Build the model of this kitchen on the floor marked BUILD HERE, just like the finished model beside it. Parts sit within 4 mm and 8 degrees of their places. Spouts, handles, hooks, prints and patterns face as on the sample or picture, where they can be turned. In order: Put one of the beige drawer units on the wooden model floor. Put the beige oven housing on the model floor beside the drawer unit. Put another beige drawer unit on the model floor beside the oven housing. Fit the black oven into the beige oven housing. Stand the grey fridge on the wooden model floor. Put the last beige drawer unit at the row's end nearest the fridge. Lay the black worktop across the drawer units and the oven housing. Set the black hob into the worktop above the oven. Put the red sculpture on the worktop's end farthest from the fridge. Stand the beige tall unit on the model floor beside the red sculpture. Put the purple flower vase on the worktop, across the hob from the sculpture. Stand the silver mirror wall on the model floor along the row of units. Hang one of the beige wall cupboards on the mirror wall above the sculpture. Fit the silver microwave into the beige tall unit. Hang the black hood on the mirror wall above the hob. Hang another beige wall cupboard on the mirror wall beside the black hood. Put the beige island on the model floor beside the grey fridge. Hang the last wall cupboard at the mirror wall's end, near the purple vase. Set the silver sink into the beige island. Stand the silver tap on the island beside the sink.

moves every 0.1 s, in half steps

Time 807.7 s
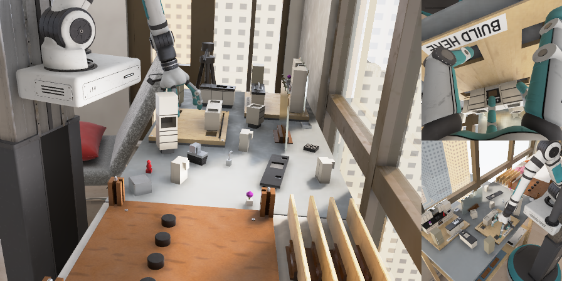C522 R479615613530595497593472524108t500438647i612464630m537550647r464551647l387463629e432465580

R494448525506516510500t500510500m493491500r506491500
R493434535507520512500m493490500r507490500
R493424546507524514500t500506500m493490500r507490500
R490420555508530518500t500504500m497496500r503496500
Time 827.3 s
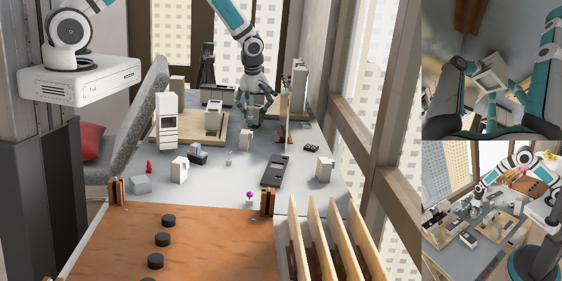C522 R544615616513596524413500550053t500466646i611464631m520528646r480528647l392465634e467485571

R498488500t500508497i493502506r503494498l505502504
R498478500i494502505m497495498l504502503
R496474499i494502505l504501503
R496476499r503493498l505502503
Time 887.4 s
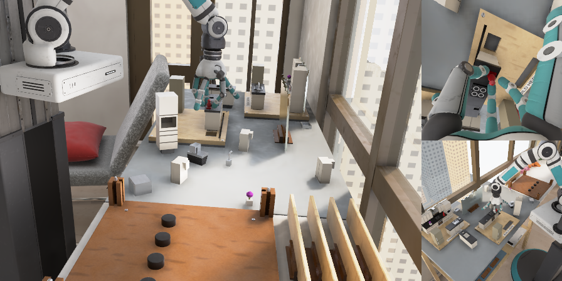C522 R502604591497600498420499561027t500478646i612464630m513517647r488517647l389464631e436469569

hold
hold
R498488500
R496476499
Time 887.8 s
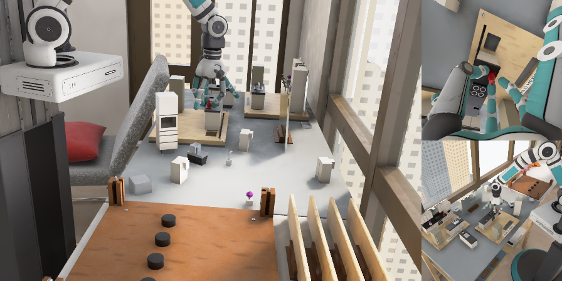C522 R502603591497600498420499561027t500478646i612464629m513518647r488517647l389464631e436468569

R493456494500502500500
R490444489500504500500t500498500m501502500r499502500
R481442477500508500500t500495500m503504500r497505500
R471446466500514498500t500491500m505507500r495507500
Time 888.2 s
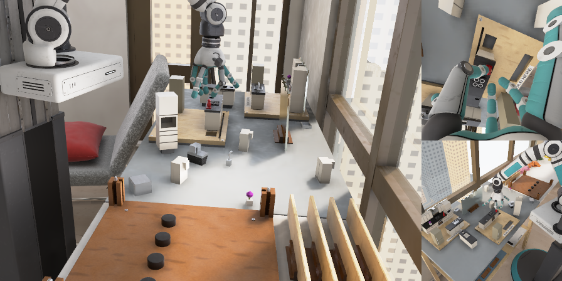C522 R500593589497600498422499563030t500477646i612464629m513519647r487518646l389464631e428463566

R465452458500518498500t500489500m507509500r493509500
R462458455498518500500t500489500m507510500r493510500
R458466453498520500500t500489500m508510500r492510500
R457472450500522498500t500489500m507510500r492510500
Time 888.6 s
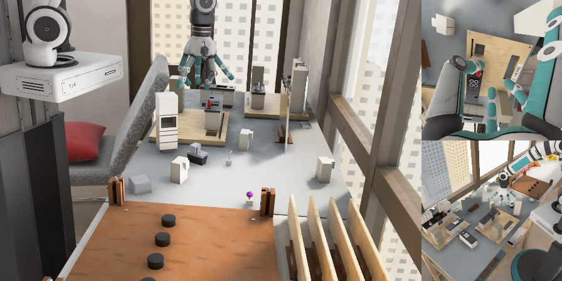C522 R492584580498600498432500573056t500464646i612464629m521529647r479529646l389464631e416457560

R457476448500522498500t500491500m506508500r494508500
R456480446500522500500
R454484445500522500500
R454488445500522500500
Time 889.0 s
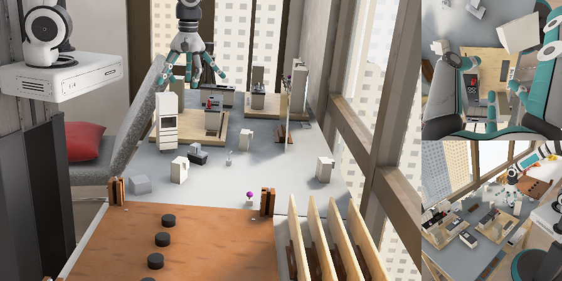C522 R483579568499600499445500584074t500455646i612464629m526537647r473536647l389464630e404454556

R454488445500522500500
R455490448500522500500
R457492448500522498500
R460494453500520498500
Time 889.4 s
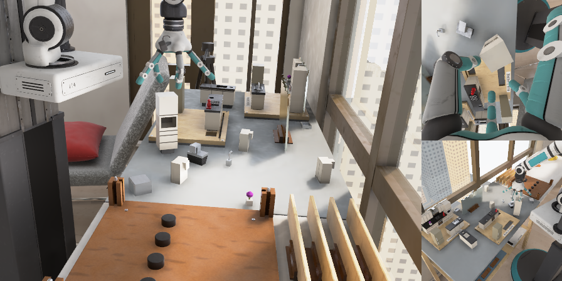C522 R474578557500600500460500592075t500455646i612464629m527537647r473537647l389464630e393452553

R473502469500512500500
R487510485500506502500
R497510495
hold
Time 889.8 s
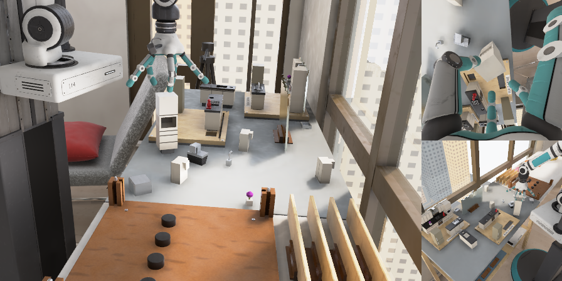C522 R470579553500600501466499594075t500455646i612464629m527537647r473537646l389464630e391452553

hold
hold
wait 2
R500498498
hold
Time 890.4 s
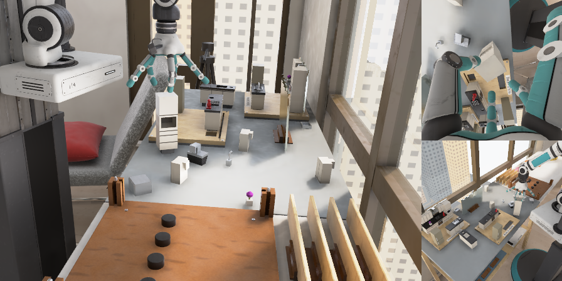C522 R470579553500600500466500594075t500455646i612464629m527537647r473537646l389464630e391452553

hold
hold
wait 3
R499506498
R499514498
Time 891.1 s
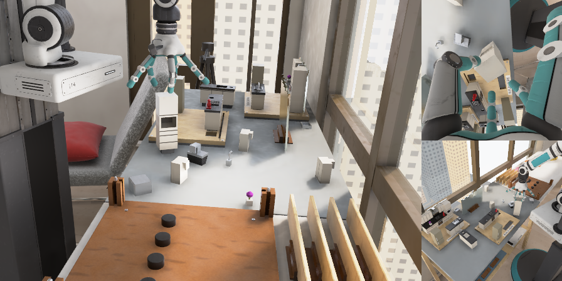C522 R470580553500600500466500594075t500455646i612464629m527537647r473537646l389464630e392452553

R499526496
R497534495
R497538495
R497538497t500501500m499498500r501499500l499500499
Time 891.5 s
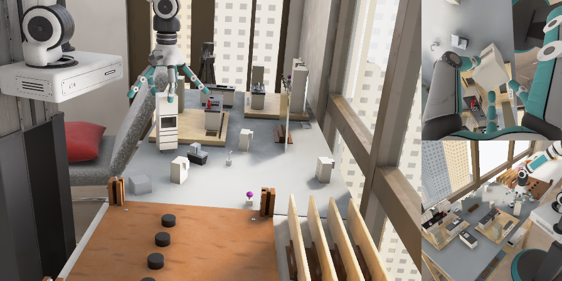C522 R470588552500600500466500594075t500455646i612464629m527537647r473537646l389464630e398453553

R499530498t500504500m497496500r503496500
R499518498
R499508498t500504500m498497500
Rm498498500
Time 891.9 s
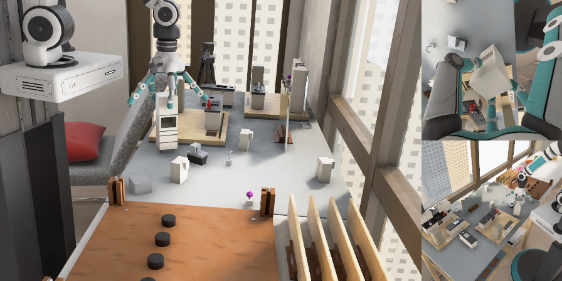C522 R470591552500600500466500594066t500459646i612464629m524533647r476533646l390464632e402453553

Rt500506499i497501503m496495499r503496499l500500499
Rt500502500i500499500m499498500r502498500l497499497
Rt500504500m497496500r503496500l497499497
Rt500503501m498496501
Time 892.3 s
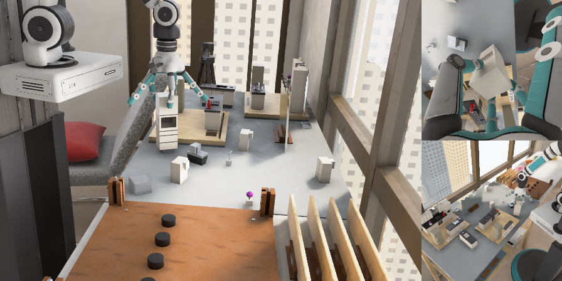C522 R470591552500600500466500594058t500463646i612463630m522530647r478530646l390464632e402453553

Ri501500499m497496500r502497500
Rt500504500m497496500r503496500
Rt500501500m499498499r500499500
Rt500505498i498501502m497495498r502497499l499499499
Rt500510496i494502505m495492496r504494497l502500501
R499496498t500512495m494491496r505493496l505502504
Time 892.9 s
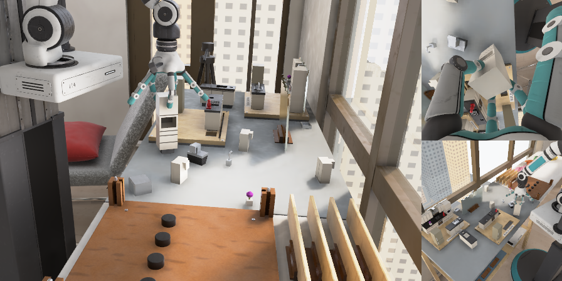C522 R470591552500600500466500594052t500465646i611464631m520527647r480528646l390464632e402453553

R499488498t500511496i494502505r505493497l507502506
R498480500t500511496i494502505l506502505
R496476499i494502505r504493498l506502505
R496476499i494502504l505502504
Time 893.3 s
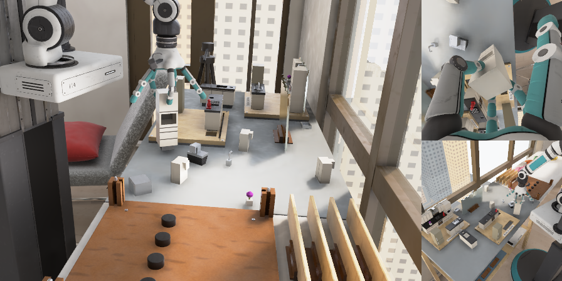C522 R470588552500600500466500594051t500466646i604466637m519527646r480528646l397466638e399453553

R499484498i494502504
Ri494502504m495491497
Ri493502504
R498498500i493502504
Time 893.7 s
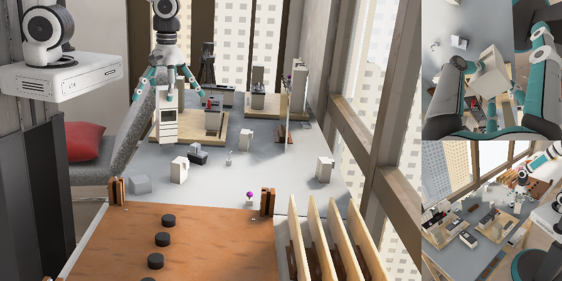C522 R470586552500600500466500594051t500466646i597468641m519527646r480527646l400468640e398453553

R498496500500502500500
R502494500500506500500i495502502
R508492502500512500500
R515488508500524500500
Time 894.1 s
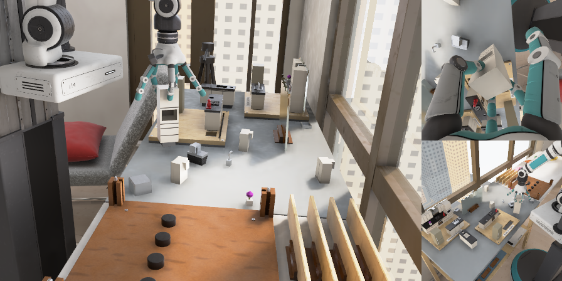C522 R471586553500600500471500596051t500466646i590471645m519527647r480527646l400468640e398453553

R522482512502536500500
R529476515503546503500
R534472519503552503500
R536470519501554502500
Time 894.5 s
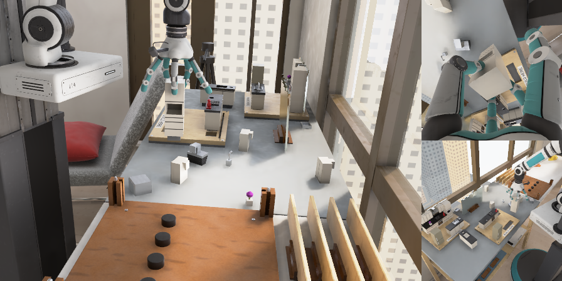C522 R478581556499600502503498600051t500466646i589471645m519527647r480527646l400468640e401453553

R534470519501556504500
R534472519501556504500
R536472519501556504500
R537472517501556504500m496490496r504492497
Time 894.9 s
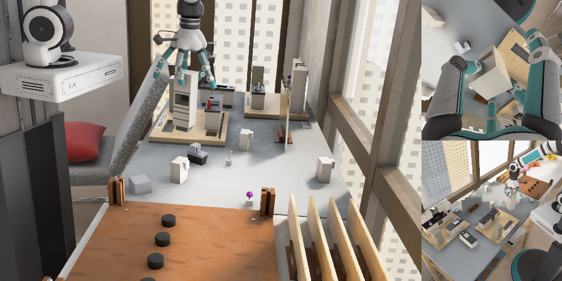C522 R486575561496600503544499590051t500466646i589471645m519527647r480527646l400468640e405454554

R537470517501556504500
R534470519501554504500
R534472519501554504500
R534472519501556506500
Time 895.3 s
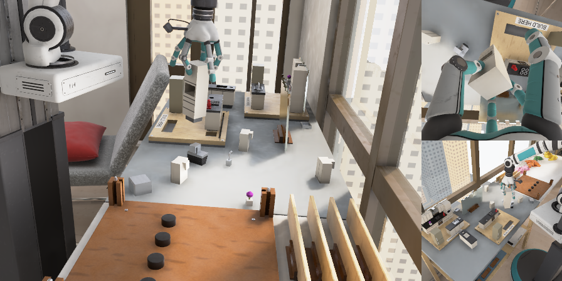C522 R494569565495600506577501564051t500466646i589471645m520527646r481527646l400468640e410455555

R536472519499556506500
R536472519499556506500
R534474519499556506500
R533480518499554506500
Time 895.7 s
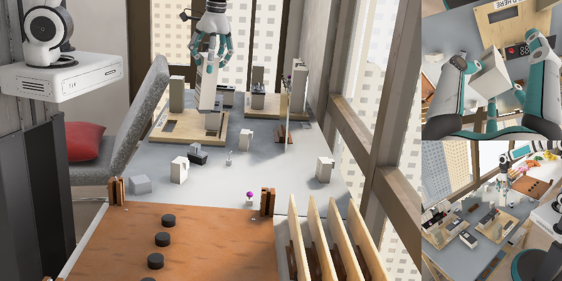C522 R503564570492599507596506526051t500466646i589471645m520527646r481527646l400468640e416457556

R531488518499550506500
R525508514499540504500
R518526509500528502500
R507540504500516500500
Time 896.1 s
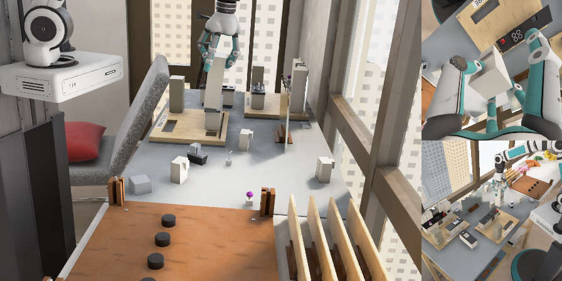C522 R509566573491599509599509496051t500466646i589471645m519527646r481527646l400468640e423460557

R500548500
R496550499
R497548497m496491497r503492497
R497538497
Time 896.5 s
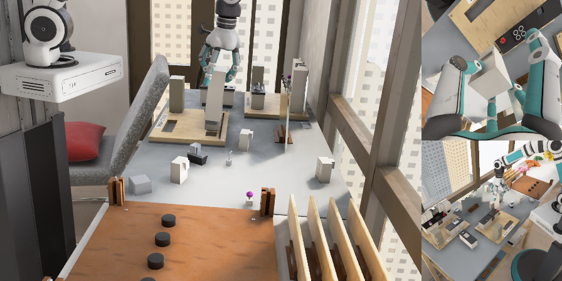C522 R509577573491599509599509494051t500466646i589471645m519527646r481527646l400468640e428462557

R497526497
R496510499
R498502500
hold
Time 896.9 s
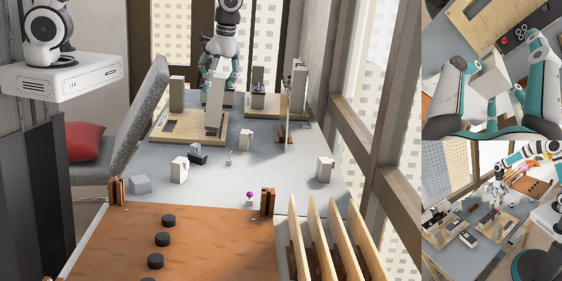C522 R509581573492599509599509494051t500466646i589471645m520527647r480527646l400468640e429463558

hold
hold
hold
R496496499
hold
R496496499
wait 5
R496510499501502502500
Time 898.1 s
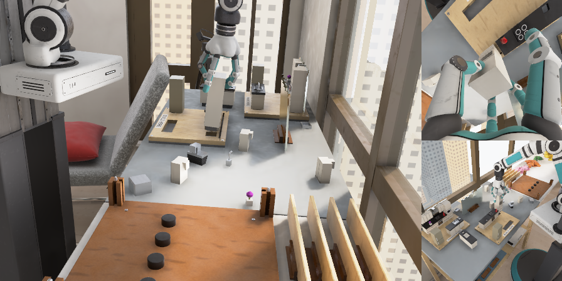C522 R509581573492599509599509493051t500466646i589471645m520527647r480527646l400468640e429463558

R496520501503502503500
R497518505
R498508508m497490497r502492498
R497502505
